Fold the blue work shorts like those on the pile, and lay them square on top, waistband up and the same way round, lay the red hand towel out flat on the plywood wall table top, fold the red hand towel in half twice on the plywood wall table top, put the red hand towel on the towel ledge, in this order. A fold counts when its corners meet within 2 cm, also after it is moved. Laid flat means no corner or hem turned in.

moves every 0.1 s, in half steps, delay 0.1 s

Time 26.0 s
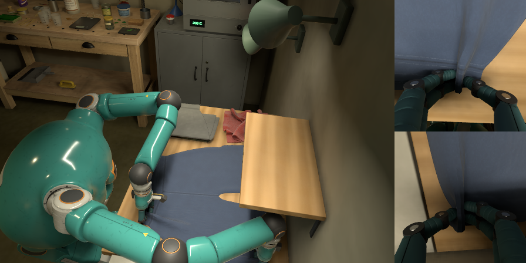C542 R553742357501600503516497599010t500486642i512514643m488514643e484676327 L452741398500600502483502401012t500514643i512485644m488486644e471661467

R500512504t500489504i500510504m500511504 L502506505t500511503i500491503m500490503
Rt500490503i500510503m500510503 Lt500509503i500491503m500491503
Rt500491503i500509503m500509503 Lt500507502i500492503m500492503
Rt500491502i500509502m500508502 Li500492502m500492502
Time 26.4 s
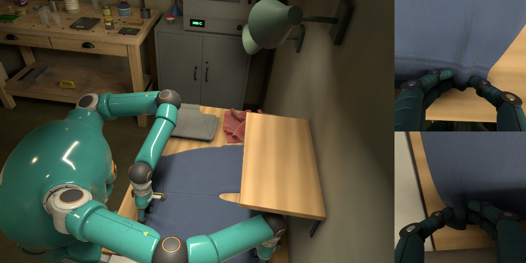C542 R553741358501600502516497599026t500478645i512521646m488521646e484676328 L452740399500600502483502401028t500524646i512479646m488479646e471661468

Rm500507502 Li500493502
Rt500493502
Li500494502
Rt500495501m500504500 Lt500501500
Rt500503499i500498499m500497499
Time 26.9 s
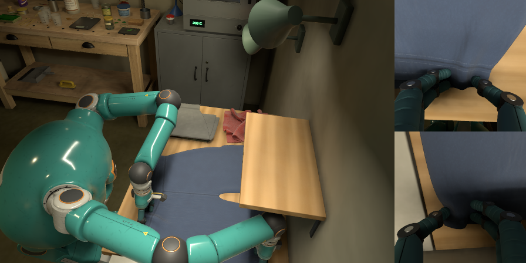C542 R553741358501600502516497599033t500474646i512525647m488524647e484676328 L452740399501600502483502401033t500527646i512477647m488476647e471661467

Rt500507498i500494499m500493498
Rt500510497i500492498m500491498 Lt500499500i500499501m500499501
Rt500515495i500488497m500488497 L504510506t500492498i500505499m500505499
R501514498t500517493i500486496m500486496 Lt500484495i500511497m500511497
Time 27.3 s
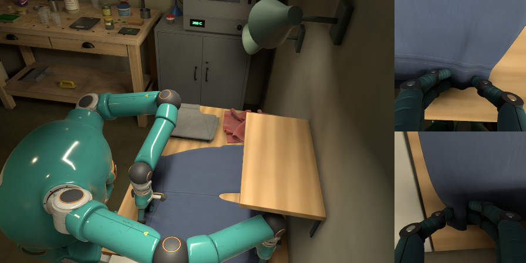C542 R553742358501600503516497599020t500482643i512520645m488518645e484676328 L452740399501600502483502401032t500526646i512477646m488477647e471661467

R500512500t500515494i500487497m500487497 L504510506t500476490i500518494m500518494
R499510502t500509497 L502508505t500477489i500518493m500518493
R499508502 L502506505t500483492i500516495m500515495
R501510503t500505499i500495499m500495499 L502504505t500489496i500510497m500510497
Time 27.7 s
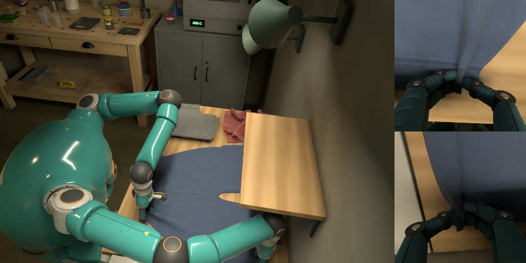C542 R554742359501600503516497599002t500491640i512511643m488510643e485676328 L453741400500600502484503401002t500508640i512490643m488490642e471661468

R501510503t500507498i500494499m500494499 L501502507i500510497
R500510504 L501504507
Lt500490496i500509497m500509497
Rt500507498i500495499 Lt500492497i500508498m500507498
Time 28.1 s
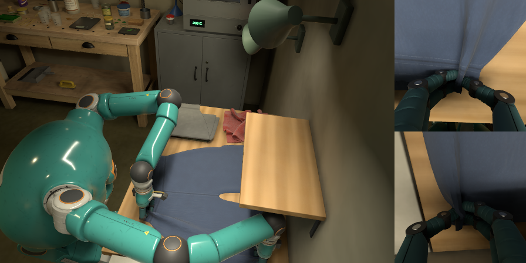C542 R554742359501600502516498599001t500491641i512510643m488509644e485676329 L453741401500600502483502401002t500509641i512491643m488490643e472661469

R501512503t500505499i500497500m500497500 Lt500493498i500506498m500506498
Rt500504500i500498500m500498500 Lt500494499i500505499m500505499
Rt500502501i500499501m500499501 Lt500496499i500503499m500503499
R501512503t500510496i500493498m500493498 L502506505t500488494i500510496m500510496
R501512507t500520489i500485494m500485493 L503506508t500479489i500517493m500517493
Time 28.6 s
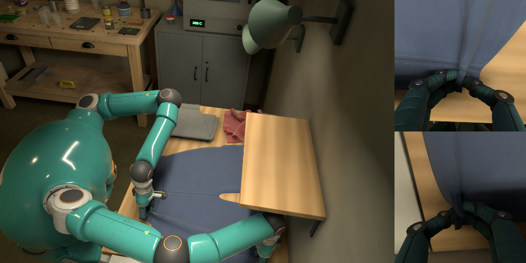C542 R554742359501600502516498599002t500490643i512509644m488508644e485676329 L453741401500600502483502401002t500510642i512491644m488490644e472661470

Rt500523487i500482492m500483492 L503506508t500479488i500517492m500517492
R502512505t500523487m500483492 L503506508i500517492m500517492
R502512505 Lt500479488i500518492m500517492
Re500498504
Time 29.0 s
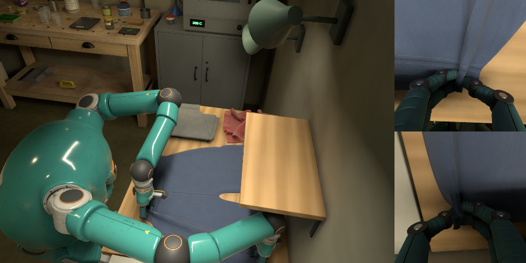C542 R554742360501600502516498599000t500491643i512508644m488507644e485676330 L453741402500600502483502401001t500509642i512491644m488491644e472661471

hold
hold
hold
R499506502500500500500 L503500504
R498500504501500498500 L502494505
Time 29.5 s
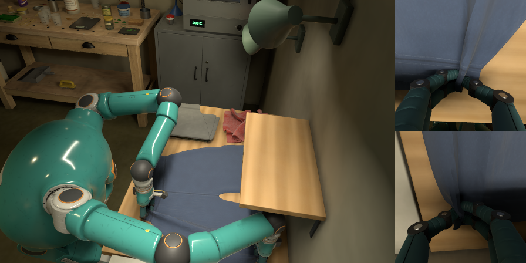C542 R554742360501600502516497599000t500491643i512508644m488507644e485675330 L453741402500600502483502401001t500509642i512491644m488491644e472660471

R500494504503500495500 L502488505
R500486504502500492500 L500482504t500478488i500518491
R501480503501500494500t500522487 L501480503m500517492
R501480503501500494500 L501480503
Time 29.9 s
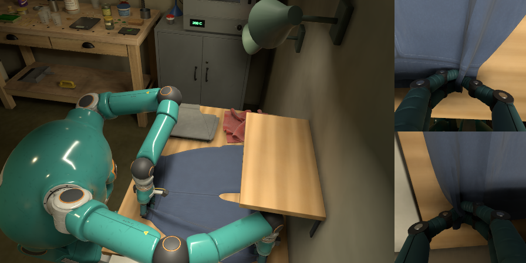C542 R554740361504600503516496599000t500492642i512508644m488507644e484674327 L453738403500600502484502401001t500509642i512491645m488491644e471659472

R501480503501500494500i500482491 L500480504
R499480502503500495500 L500482504i500519491m500518492
R498482504503500495500 L501484503m500518491
R501488503503500495500 L499486502
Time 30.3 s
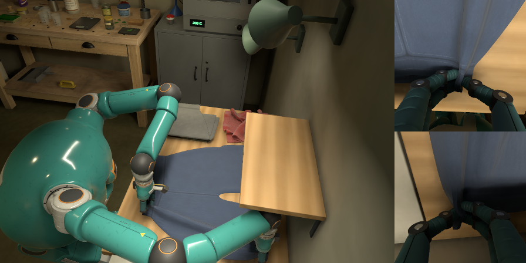C542 R554735362509599505516494599000t500492642i512508644m488507644e482672324 L453733404500600502484502401001t500509642i512491645m488491645e471656474

R502494501 Lt500478487m500518491
hold
hold
hold
hold
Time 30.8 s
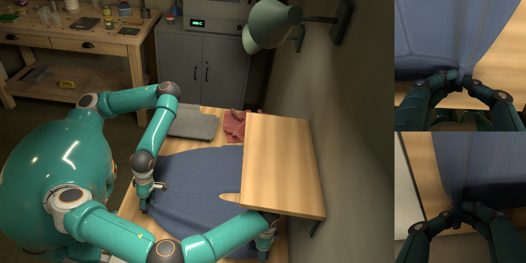C542 R554734362511599506516492598000t500492642i512508644m488507644e482671324 L453732404500600503484503401001t500509642i512491645m488491645e471656474

hold
R500498504498500495500 L500496504
R500496509498500490500 L501494512
R501492512498502486500 L502490519498500499500
R501490516497502483500 L501488525
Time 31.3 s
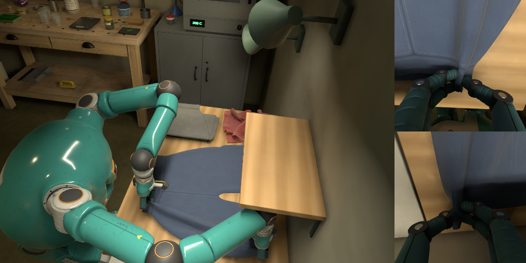C542 R554733363516599505516493598000t500492642i512508644m488507644e481671323 L453731405500600502483502401001t500509642i512491645m488491645e470655475

R503488521496500480500 L501486527
R503488526496500480500 L502488528497500501500
R504486529497500479500e495486497 L502488529
R504486529497500479500e495484497 L502488529
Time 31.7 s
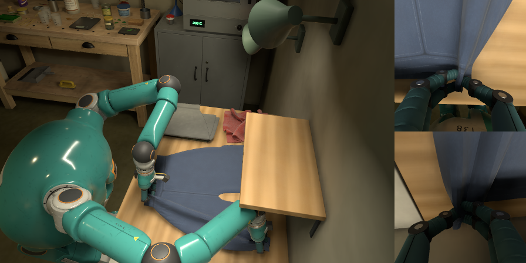C542 R555731368530595502515493599000t500492642i512508644m488507644e479669320 L454728411500600500484500401001t500509642i512491645m488491645e470654482

R503486530497502479500 L502490529497500501500
R504486533496502480500m500483491 L502492529495500502500
R506482538493502481500 L503490530490500502500
R505482540493502481500 L502492532490500502500e489502557
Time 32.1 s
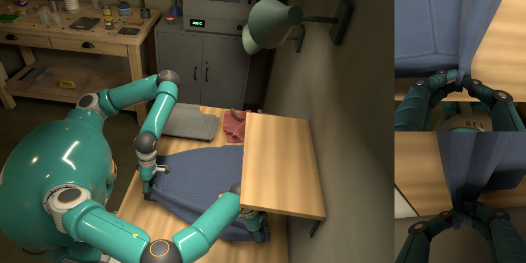C542 R556727375545589499515493599000t500492642i512508644m488507644e479667321 L454726418500600497484497401001t500509642i512491645m488491645e469654491

R505482545492502483500 L502494532490500502500e486500558
R505482546491502482500 L501494531488500501500
R506480549491502482500 L502494529488500501500
R506482549492500485500 L502494529490500502500
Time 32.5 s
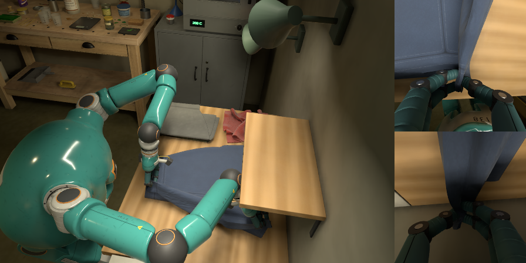C542 R557723385557582493516497599000t500492642i512508644m488507644e482665327 L455724424498599488484488402001t500509642i512491645m488491645e466654504

R504484539494500488500 L502496523492500503500
R502488528496502489500 L501498516495500502500
R502494514 L500498509m500518491
hold
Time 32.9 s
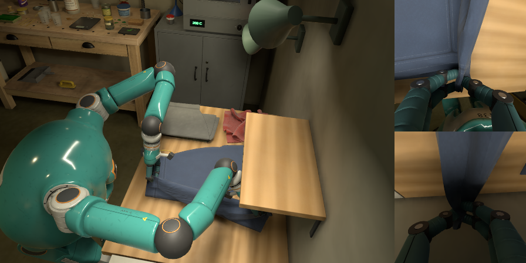C542 R558720393563577490516500599000t500492642i512508644m488507644e485665334 L455724429497599483484483403001t500509642i512491645m488491645e462656513

hold
hold
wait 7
R498498508 L500502509496500500500
R498496514 L502502519488500501500
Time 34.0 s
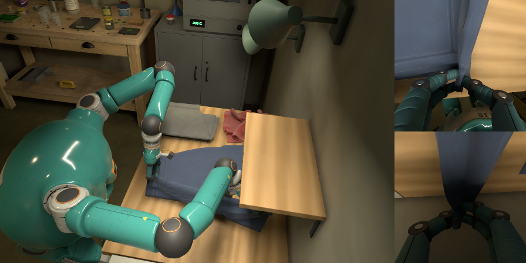C542 R558720393563577489517500599000t500492642i512508644m488507644e485665334 L455724429497599483484483403001t500509642i512491645m488491645e462656513

R495496520 L502502528486500502500
R494496522 L502502529486500502500
R494494522 L502502528486500502500
R495494520e502490514 L502502528486500502500
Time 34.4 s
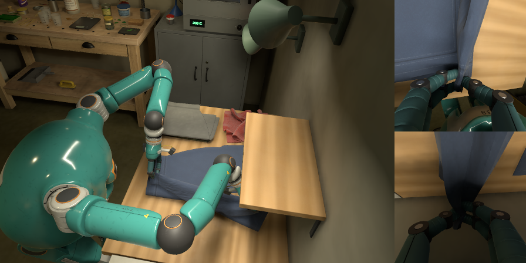C542 R557719397563577489517500599000t500492642i512508644m488507644e486665337 L456724434496596474484474405000t500509642i512491645m488491645e457660524

R495496520 L502502528486500502500
R497496516 L500502522488500501500
R498496508 L500502513493500501500
hold
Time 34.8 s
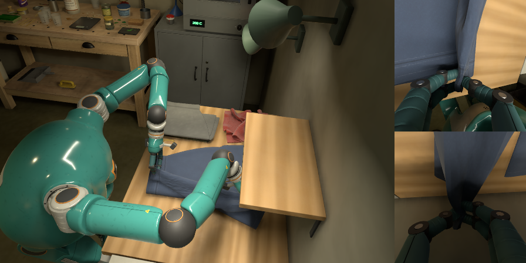C542 R556718401563577489517500599000t500492642i512508644m488507644e487663340 L456724439494593464485464408000t500509642i512491645m488491645e449664534

hold
hold
hold
hold
L499500497 B500501500
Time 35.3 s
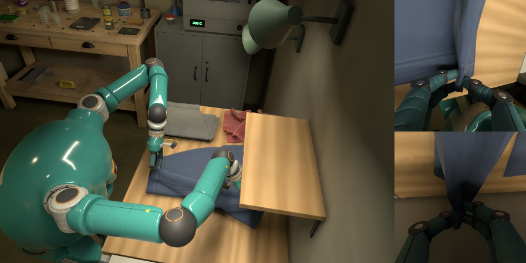C542 R556718401563577489517500599000t500492642i512508644m488507644e487663340 L456725439494593463485463409000t500509642i512491645m488491645e448664535

L500500496 B500502500
L499500493 B501503500
L500500491 B502504500
L498500490e507492490 B502505500
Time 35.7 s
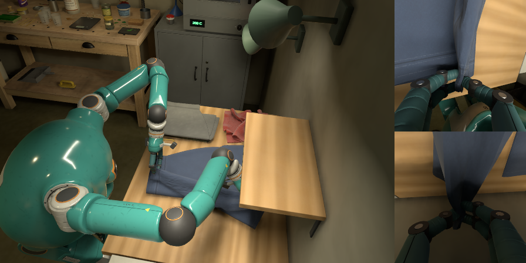C542 R556718402563577489517500599000t500492642i512508644m488507644e487663341 L456725439494593463485463408000t500509642i512491645m488491645e449664535

L497500488 B502506500
L496498485 B502507500
L498500486 B502508500
L497500483 B503509500
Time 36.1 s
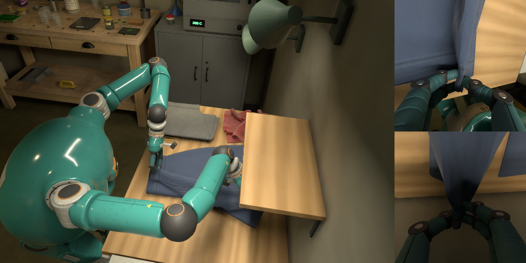C542 R557718405563577489517500599000t500492642i512508644m488507644e488663345 L456725439494593463485463408000t500509642i512491645m488491645e452663536

L496500480 B503509500
L497500479 B503510500
L496500476 B504511500
L494498475 B504512500
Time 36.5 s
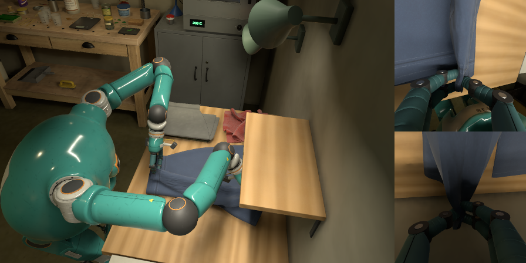C542 R558718410563577489517500599000t500492642i512508644m488507644e489663349 L456725439494593463485463408000t500509642i512491645m488492645e457663536

L497500474 B504513500
L496500471 B504513500
L494500471 B504513500
L494498471 B505514500
